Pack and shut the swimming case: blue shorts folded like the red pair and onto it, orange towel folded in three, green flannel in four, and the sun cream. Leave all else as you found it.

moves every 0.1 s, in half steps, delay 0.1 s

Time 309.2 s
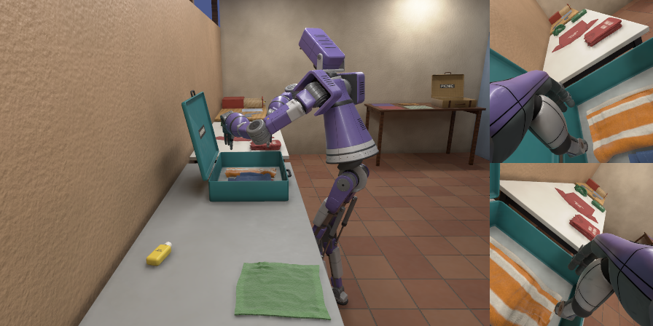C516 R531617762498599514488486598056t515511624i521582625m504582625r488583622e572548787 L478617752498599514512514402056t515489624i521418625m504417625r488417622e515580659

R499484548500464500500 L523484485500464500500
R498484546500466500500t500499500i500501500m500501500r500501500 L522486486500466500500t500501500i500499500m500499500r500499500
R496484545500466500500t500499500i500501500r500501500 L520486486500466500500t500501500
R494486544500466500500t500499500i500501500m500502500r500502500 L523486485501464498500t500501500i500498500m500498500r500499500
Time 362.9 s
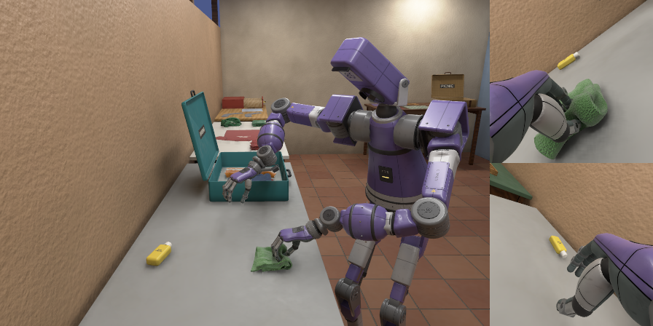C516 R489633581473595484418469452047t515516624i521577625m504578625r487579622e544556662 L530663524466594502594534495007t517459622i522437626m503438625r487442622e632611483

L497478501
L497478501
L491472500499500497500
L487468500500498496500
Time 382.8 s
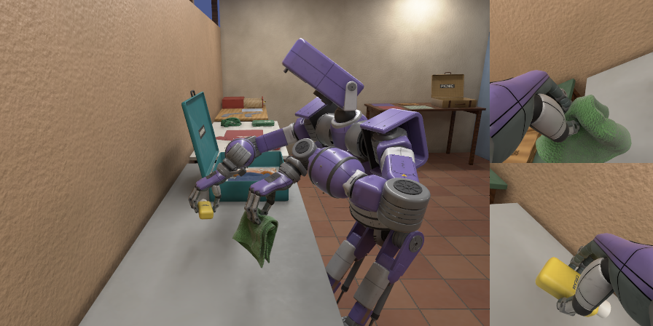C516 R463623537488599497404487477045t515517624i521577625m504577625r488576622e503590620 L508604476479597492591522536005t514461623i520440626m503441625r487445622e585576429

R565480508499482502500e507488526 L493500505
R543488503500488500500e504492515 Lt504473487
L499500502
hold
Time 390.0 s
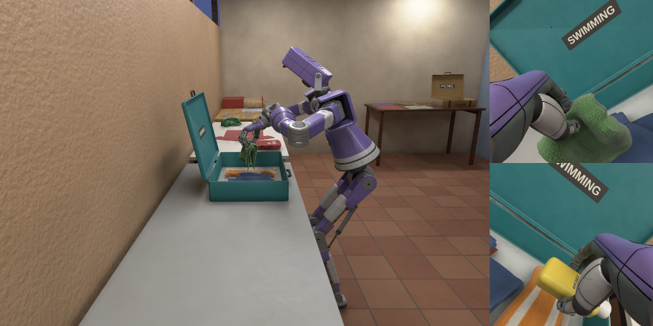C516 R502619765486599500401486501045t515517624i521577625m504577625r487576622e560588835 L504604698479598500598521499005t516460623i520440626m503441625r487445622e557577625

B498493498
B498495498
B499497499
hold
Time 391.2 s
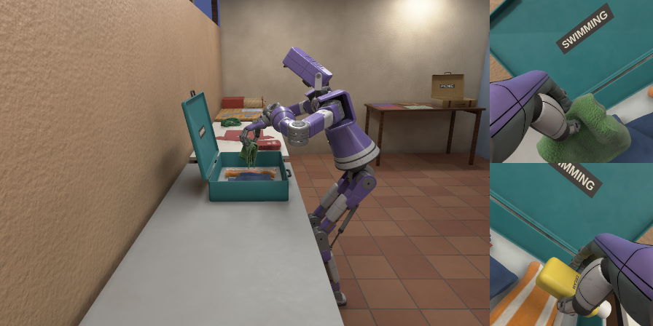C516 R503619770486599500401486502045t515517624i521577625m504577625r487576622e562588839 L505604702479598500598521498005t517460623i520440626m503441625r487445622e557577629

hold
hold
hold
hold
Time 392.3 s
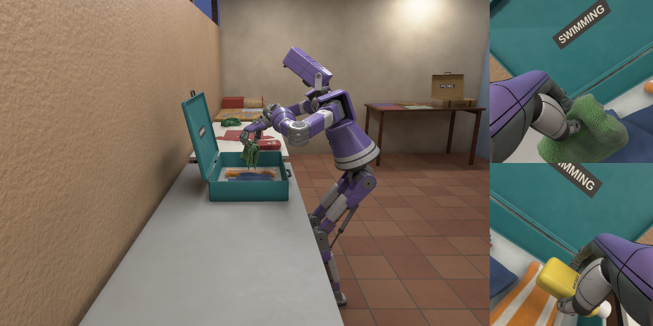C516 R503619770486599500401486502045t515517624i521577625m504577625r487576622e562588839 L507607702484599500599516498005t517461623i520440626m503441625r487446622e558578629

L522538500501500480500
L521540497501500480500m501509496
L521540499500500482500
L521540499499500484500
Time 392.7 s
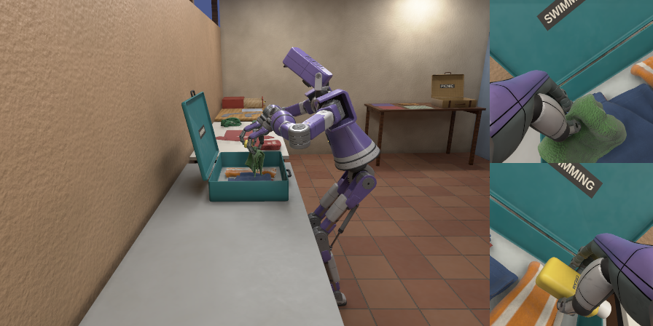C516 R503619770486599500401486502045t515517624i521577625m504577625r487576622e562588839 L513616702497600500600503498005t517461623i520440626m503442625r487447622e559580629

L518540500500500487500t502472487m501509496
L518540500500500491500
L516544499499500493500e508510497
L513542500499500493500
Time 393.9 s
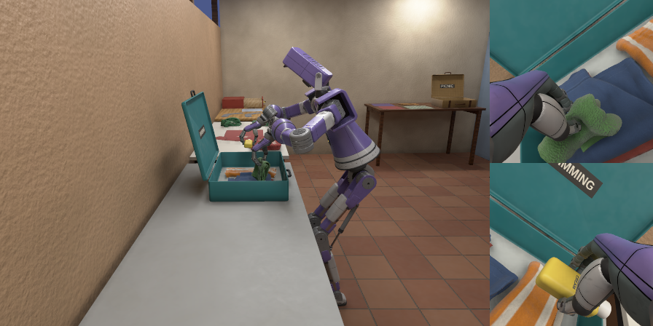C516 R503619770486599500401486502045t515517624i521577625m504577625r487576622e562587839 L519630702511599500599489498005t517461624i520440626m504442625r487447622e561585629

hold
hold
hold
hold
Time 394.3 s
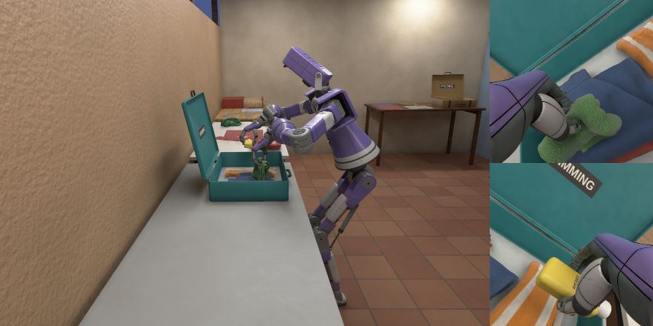C516 R503619770486599500401486502045t515517624i521577625m504577625r487576622e562587839 L519630702511599500599489498005t517461624i520440626m504442625r487447622e561585629

L489504499499500497500
L478510500500500496500
L470514501501500494500
L471514499501500494500
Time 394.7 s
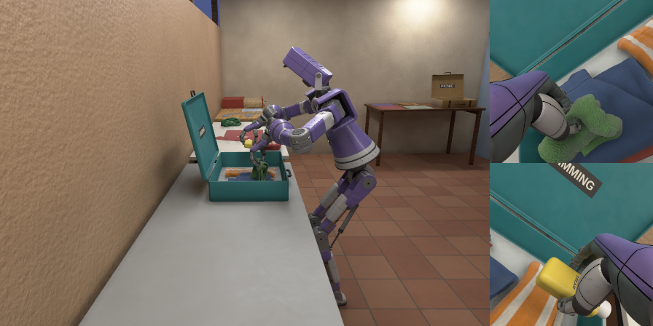C516 R503619770486599500401486502045t515517624i521577625m504577625r487576622e562587839 L516632702513599500599487498005t517461624i520440626m504442625r487447622e560585630

L473514500500500496500
L475514501500500496500
L473516500501500494500
L473516500499500493500
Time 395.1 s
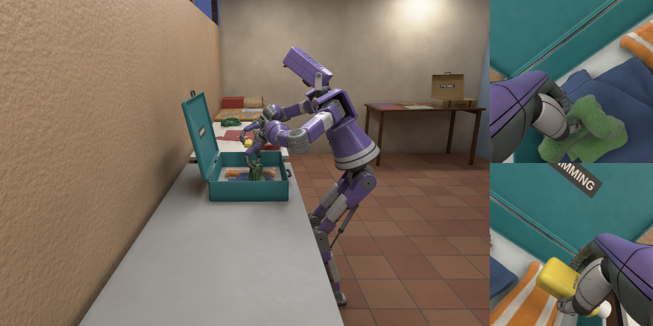C516 R503619770486599500401486502045t515517624i521577625m504577625r487576622e562587839 L510635702517598500598483498005t517461624i520441626m504442625r487447622e558586632

L473516500499500493500
L473516500501500494500
L475516501500500496500
L476518499501500494500
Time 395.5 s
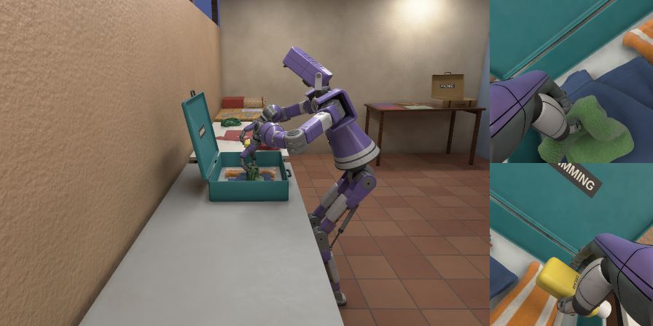C516 R503619770486599500401486502045t515517624i521577625m504577625r487576622e562587839 L505638702522597500597478498005t517462624i520441625m504442625r487447622e555587635

L475520501501500494500
L475520501499500493500
L478520500499500493500
L478518500501500494500i500519492e486498515
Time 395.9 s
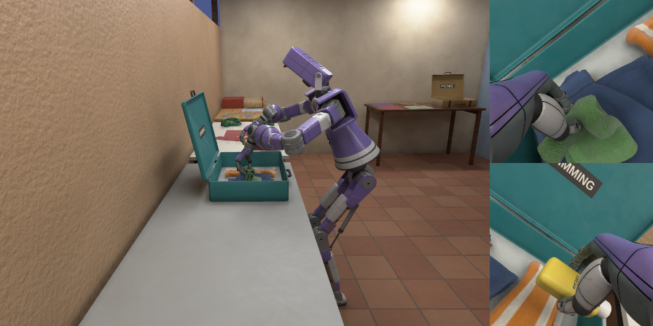C516 R503619770486599500401486502045t515517624i521577625m504577625r487576622e562587839 L500642702527596500596473498005t517462624i520441625m504442625r487447622e553589638

L478520500501500494500
L478520500499500493500
L478522500499500493500
L478520500501500494500
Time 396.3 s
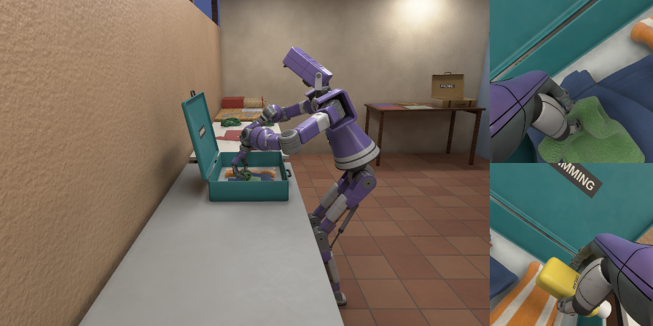C516 R503619770486599500401486502045t515517624i521577625m504577625r487576622e562587839 L495647702533595499595467498005t518462624i523441625m504442625r487447622e550589642

L478522500501500494500
L479520501499500493500
L488514501
L496504500
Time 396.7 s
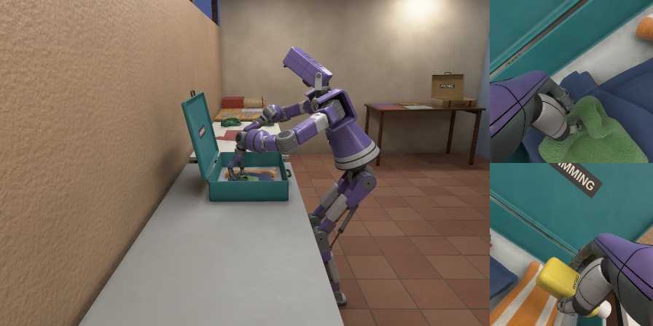C516 R503619770486599500401486502045t515517624i521577625m504577625r487576622e562587839 L491651702538593499593462498005t518462624i523441625m504442625r487447622e547591647

hold
hold
hold
L498504499t501474489i497516494m500508497r500500499
L496506500501500503500t499487495i497509497m500504498r500497500
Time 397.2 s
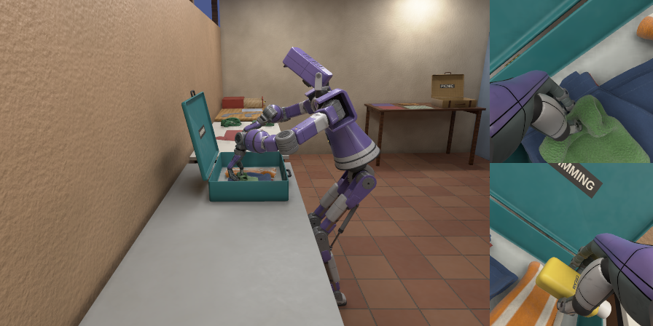C516 R503619770486599500401486502045t515517624i521577625m504577625r487576622e562587839 L490651702537593499593463498005t518462624i523441625m504442625r487447622e547591647

L495504502500500504500t498504500i498497500m500495500r500491500
L493502501500500504500t498504500i500499500m500498500r500494500
L491502500501500507500t498509500i500495499m500493500r500491500
L491500500500500509500t498505500i500499499m500497500r500497500
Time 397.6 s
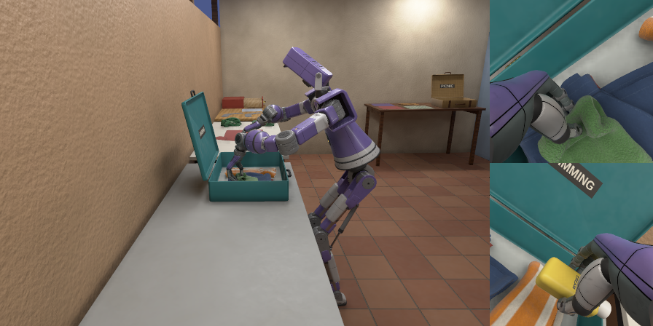C516 R503619770486599500401486502045t515517624i521577625m504577625r487576622e562587839 L489652702535594499594465498013t516466624i521438626m504439625r487440622e547591647

L491498500501500512500t498509500i500493499m500493500r500493500
L491498500501500512500t499505500i500497500m500498500r500497500
L489498499501500512500t500508500i500493501m500494500r500492500
L488498501500500513500t501501500i500498501m500498500r500497500
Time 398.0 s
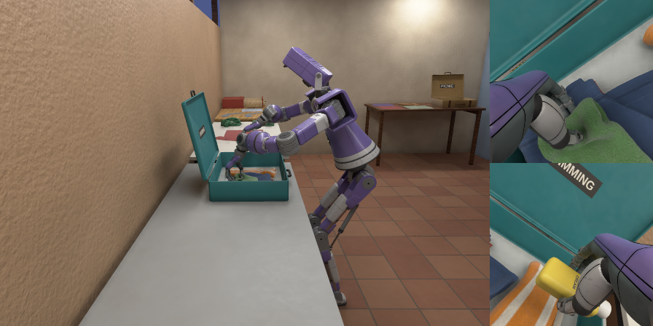C516 R503619770486599500401486502045t515517624i521577625m504577625r487576622e562587839 L487652702527596500596473498028t514476624i521432625m504433625r487433622e548592646

L488498501498500513500t501505500i500493500m500493500r500492500
L489498499499500511500t500501500i500498500m500498500r500498500
L488496501501500512500t500506500i500493500m500493500r500493500
L487496500500500513500t500501500i500499500m500498500r500499500
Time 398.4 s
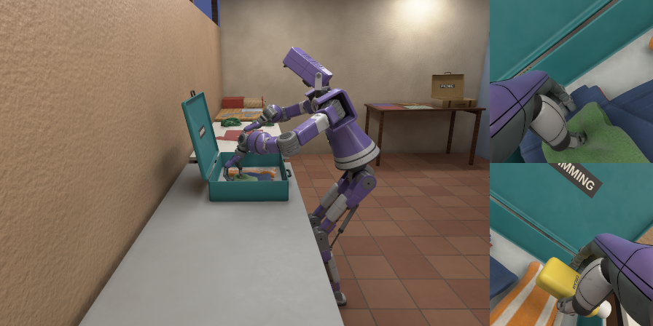C516 R503619770486599500401486502045t515517624i521577625m504577625r487576622e562587839 L484652702518598500598482498038t515480624i521427626m504427625r487427622e549592645

L487496500500500513500t500505500i500495500m500495500r500495500
L487496500501500512500t500501500i500499500m500499500r500499500
L489490499501500512500t500504500i500496500m500496500r500496500
L491484500500500513500
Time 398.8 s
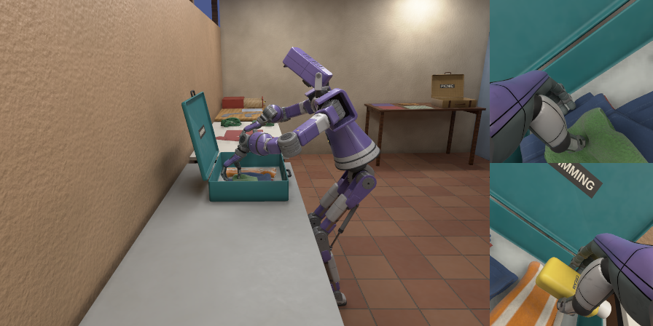C516 R503619770486599500401486502045t515517624i521577625m504577625r487576622e562587839 L480651703509600500600491498046t515484624i521423626m504423625r487422622e550593645

L496472500500500509500
L500462500e496480489
L504456500
L507458499
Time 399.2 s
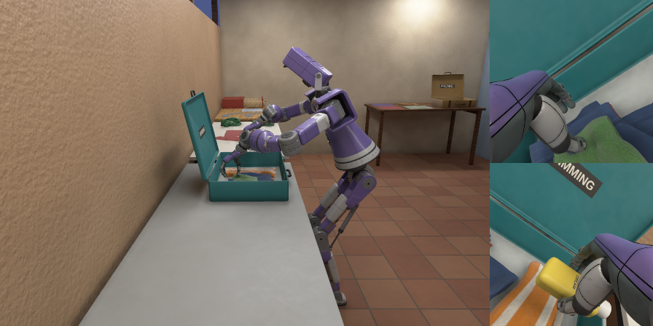C516 R503619770486599500401486502045t515517624i521577625m504577625r487576622e562588839 L480644703503600500600497498050t514486624i521421626m504420625r487420622e550591643

L513450495500500496500
L522450491500500491500
L533452487499500488500
L542456483499500488500
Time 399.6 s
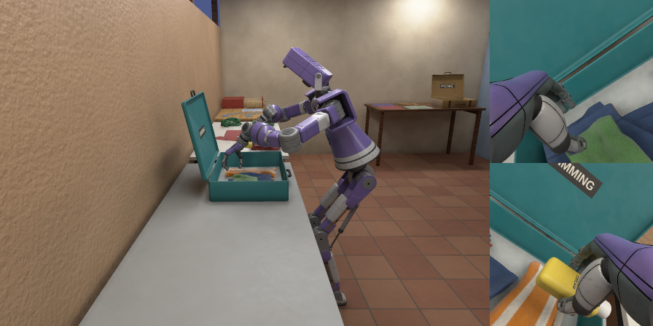C516 R503619770486599500401486502045t515517624i521577625m504577625r487576622e562588839 L484634701507600500600493498051t514486624i521420626m504420625r487420622e550587640

L545460482500500491500
L543464481501500494500
L526478488500500496500
hold
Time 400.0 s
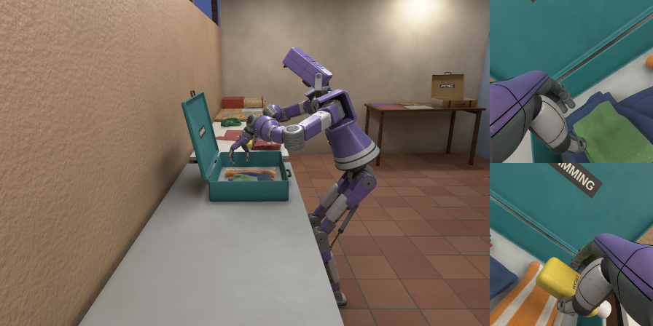C516 R503619770486599500401486502045t515517624i521577625m504577625r487576622e562588839 L492626698512599500599488498051t514486624i521420626m504420625r487420622e553582635

Ri500489498m501497500
hold
R500502500
R499524497
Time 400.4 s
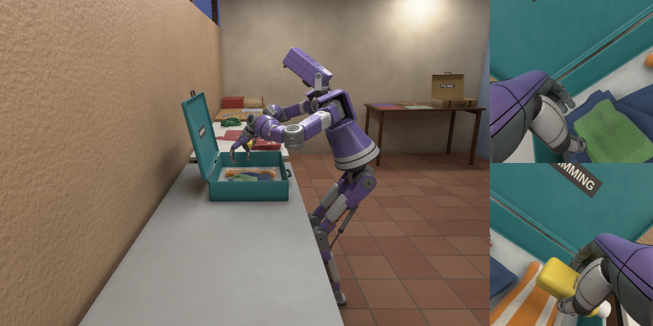C516 R503619770486599500401486502045t515517624i521576625m504577625r487576622e562588839 L493625697514599500599486498051t514486624i521420626m504420625r487420622e553582634

R498550495499500497500
R499562493500500496500
R499562493500500496500
R498560495
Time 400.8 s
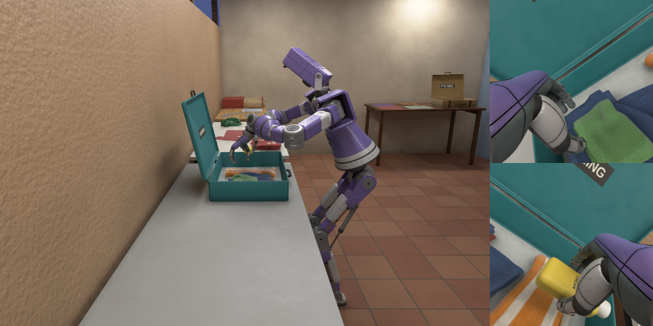C516 R503627769488599500401488502045t515517624i521576625m504577625r487576622e563592838 L493625697514599500599486498051t514486624i521420626m504420625r487420622e553582634

R499562493500500496500e506520492
R498560495500500496500e503518490
R498558495500500496500e503518490
R500552496
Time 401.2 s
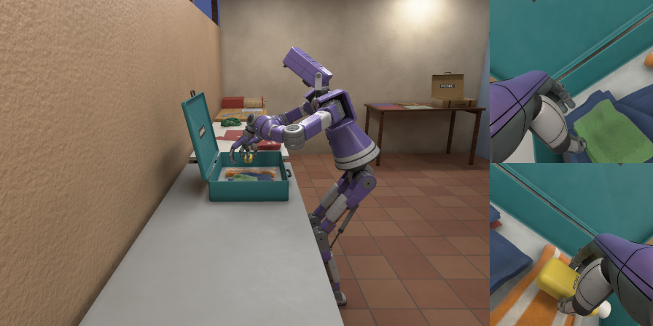C516 R503642768492600500400492502045t515517624i521576625m504577625r487576622e564597836 L493625697514599500599486498051t514486624i521420626m504420625r487420622e553582634

R501540498501500498500
R501534498
R501532498
R501530498
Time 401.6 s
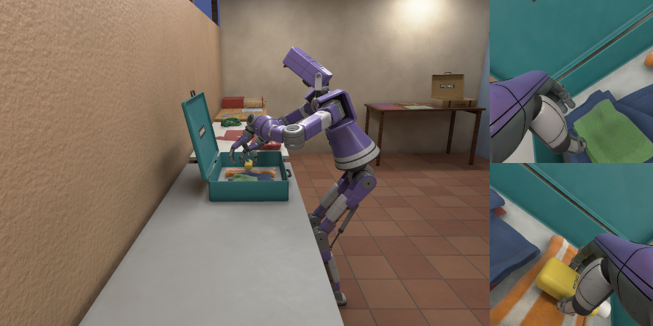C516 R503651767493600500400493502045t515517624i521576625m504577625r487576622e565600835 L493625697514599500599486498051t514486624i521420626m504420625r487420622e553582634

R501528498
R498522499
R499516502
R500514500
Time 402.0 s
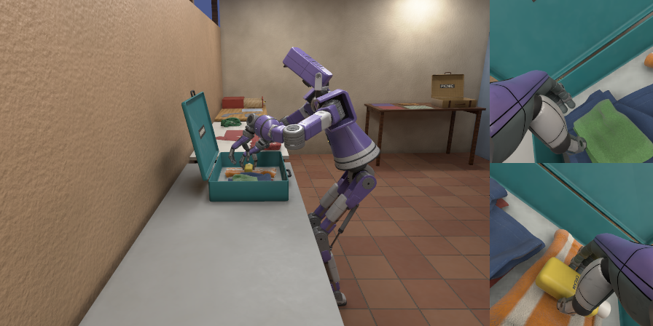C516 R503657767493600500400493502045t515517624i521576625m504577625r487576622e566603833 L493625697514599500599486498051t514486624i521420626m504420625r487420622e553582634

R500512500
R500508500
hold
hold
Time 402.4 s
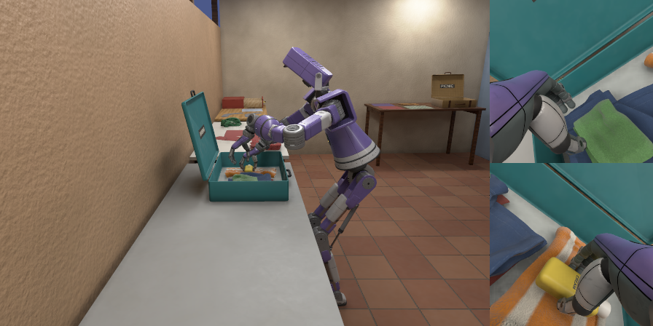C516 R503659767493600500400493502045t515517624i521576625m504577625r487576622e567604833 L493625697514599500599486498051t514486624i521420626m504420625r487420622e553582634

R500504500t501509499i500495500m500498500r500498500 L500500500
R500508500t500499500i500499500m500499500r500499500
Ri500501500m500501500r500501500
Rt500499500i500502500m500502500r500502500
Rt500499500i500502500m500503500r500503500
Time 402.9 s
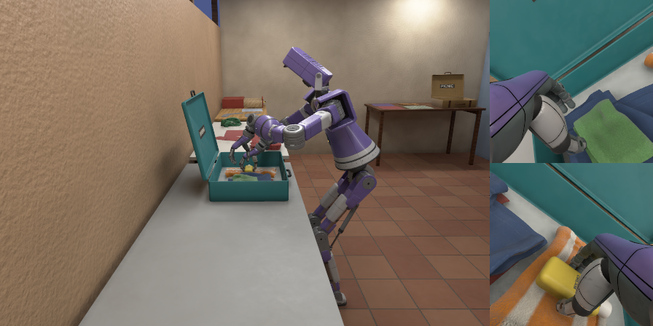C516 R503660767493600500400493502048t515515624i521577625m504577625r487577622e567604833 L493625697514599500599486498051t514486624i521420626m504420625r487420622e553582634

Rt500498500i500502500m500503500r500503500
Rt500495500i500505500m500504500r500505500
R500498500t500496500i500504500
Rt500498500i500502500
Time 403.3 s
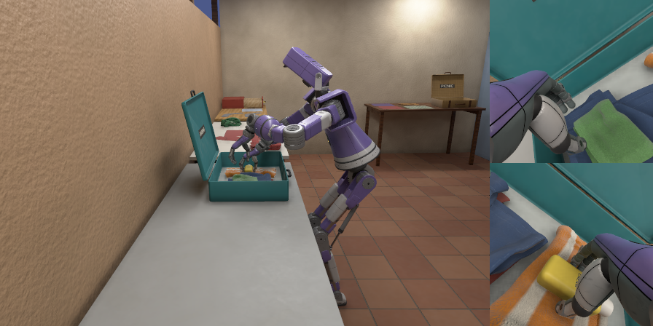C516 R503660767493600500400493502053t515513624i521581625m504581626r487581622e567604833 L493625697514599500599486498051t514486624i521420626m504420625r487420622e553582634

Rt500498500i500501500m500502500r500503499
Ri500501500
Rt500498500i500502500m500502500r500502500
R500498500t500498500m500502500r500502500
R500496500
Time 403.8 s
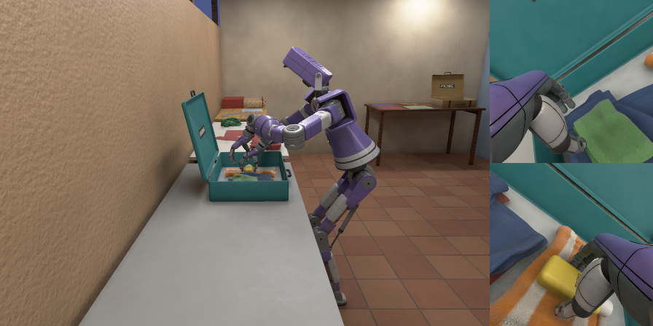C516 R503660767493600500400493502060t515509624i521584625m504584625r487585621e567604833 L493625697514599500599486498051t514486624i521420626m504420625r487420622e553582634

R500486500
R500474500
R500466500e492482507
R500466500e490480506
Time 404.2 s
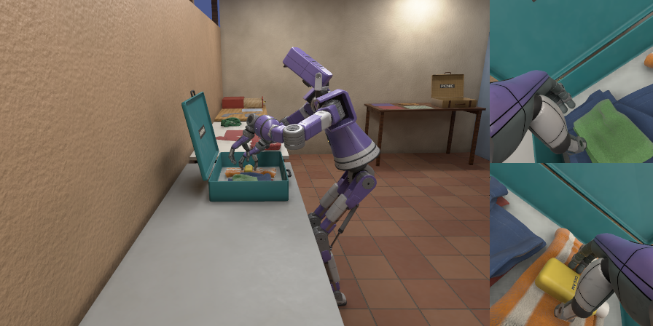C516 R503657767493600500400493502062t515508624i521585625m504586625r487587621e566603833 L493625697514599500599486498051t514486624i521420626m504420625r487420622e553582634

R500466500
R500460500
R497446501
R494430499
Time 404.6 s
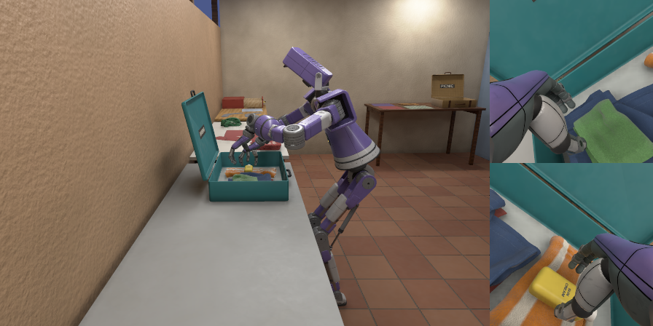C516 R503649767493600500400493502062t515508624i521585625m504586625r487587621e565600835 L493625697514599500599486498051t514486624i521420626m504420625r487420622e553582634

R491424500
R491426500e479466503
R491424500
R490430502
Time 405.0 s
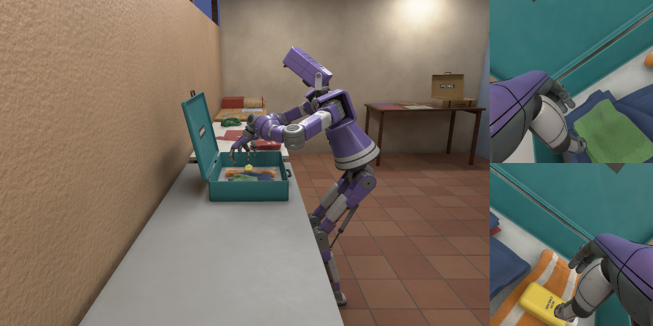C516 R501633767493600500400493502062t515508624i521585625m504586625r487587621e561594835 L493625697514599500599486498051t514486624i521420626m504420625r487420622e553582634

R493456501
R496484498
hold
hold
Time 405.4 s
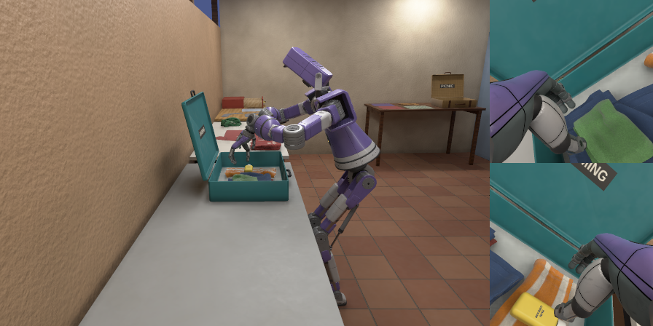C516 R500624767493600500400493502062t515508624i521585625m504586625r487587621e558590835 L493625697514599500599486498051t514486624i521420626m504420625r487420622e553582634

R506494523499500502500 L492466507500500509500t501499500i500501500m500501500r500501500e496484498
R512488548 L487434514501500521500t501498500e491474500
R516486559501500503500 L484420519501500525500m500502500
R516490554500500504500 L484424519499500524500t500498500i500502500m500502500r500502500
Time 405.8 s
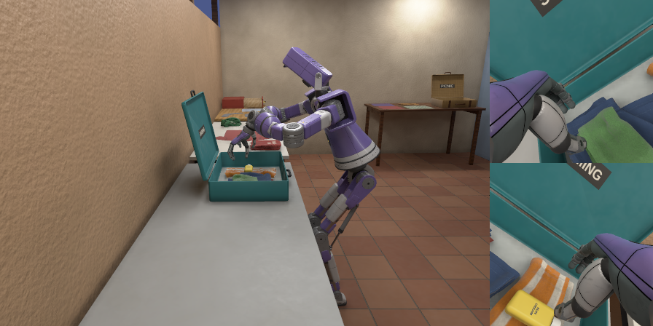C516 R501623770492600500400492502062t515508624i521585625m504586625r487587621e562588839 L491620698509600500600491498050t515485624i521421626m504420625r487420622e553579634

R514492554 L480422519499500524500t500495499i500503499
R513494555499500502500 L479424521501500525500t500499500i500502500m500502500r500502500
R516496554501500503500 L478426523501500525500t500495500i500503500m500502500
R516498554501500503500e553468537 L480424523499500524500t500500501i500501500m500502500r500502500e483474516
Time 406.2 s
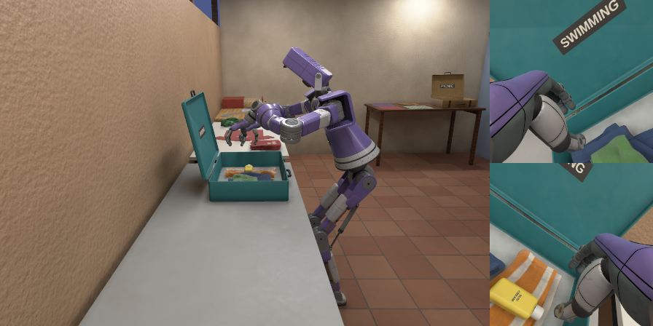C516 R504620783490599500401490502062t515508624i521585625m504586625r487587621e572584848 L486602703488599500599512498043t515481624i521424625m504423625r487422622e550575636

R516498554501500503500 L480426523499500524500t500495500i500503500e483472516
R516500554500500504500 L477428524501500525500t499500500i500501500m500502500r500502500e483476516
R515504552 L477432524500500527500
R515504552499500502500 L477430524500500527500t500501500i500501500m500502500r500502500
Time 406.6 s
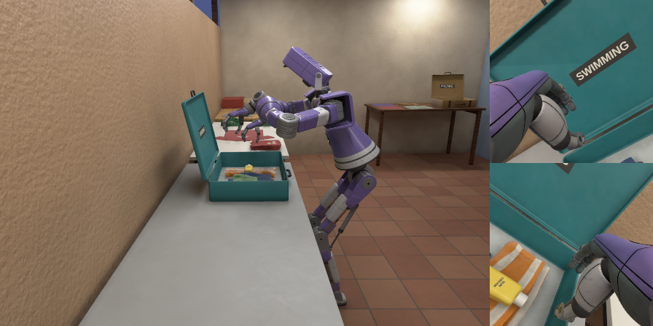C516 R507620794487599501401487502062t515508624i521585625m504586625r487587621e584577856 L482587707472596500596528498039t515479625i521426625m504425625r487424622e546569640

R516506554499500502500 L476428526500500527500
R516510553501500503500 L475430528500500527500t500498500i500502500m500502500r500503500
R516512553500500504500 L472428529501500530500t500494499i500503499e484478523
R516514553 L472430529502500528500t500498500i500502500m500502500
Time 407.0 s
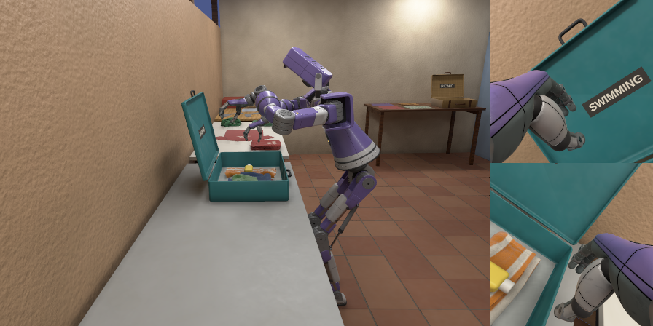C516 R511621807485599500401485502062t515508624i521585625m504586625r487587621e596571860 L475569714451587501587549498037t515479624i521427625m504427625r487427622e542566645

R517516551499500502500 L472434529500500527500t500495499i500503499
R515516547501502503500 L473440527499500524500t501489498i500506499m500504499
R510510529 L482462518501500516500t500501500i500500501m500501500
R505502509500500500500 L495488506i500498501
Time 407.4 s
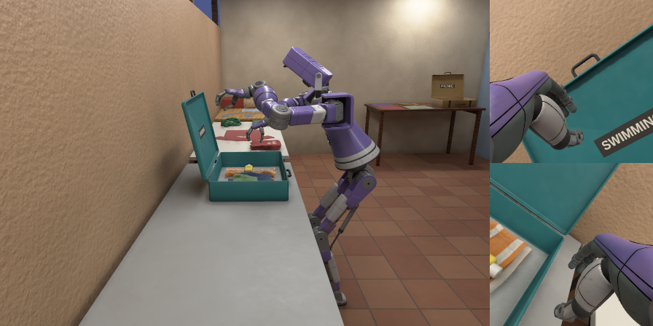C516 R514625818483598500402483502062t515508624i521585625m504586625r487587621e606563861 L468554720435576501576565499027t515472623i521432624m504430625r487428622e538562651

R500500500
Lm500499500
hold
hold
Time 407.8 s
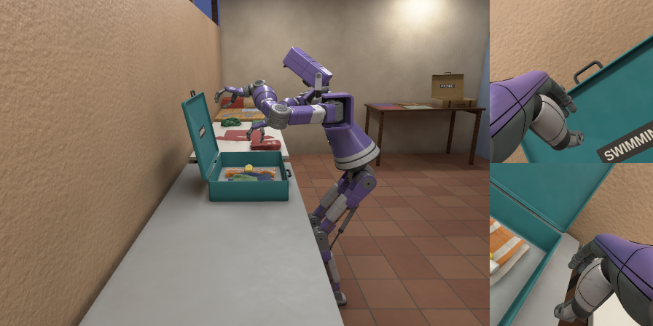C516 R515625819483598500402483502062t515508624i521585625m504586625r487587621e606563861 L468553721433574502574567499032t515476624i521430625m504430625r487428622e538561652

L488474512500500504500r500501500
L472448524500500509500r500502500e486470533
L466436532499500511500t501496500i500503500m500501500e485466535
L467440531498500513500t500499500i500501500m500502500e486470538
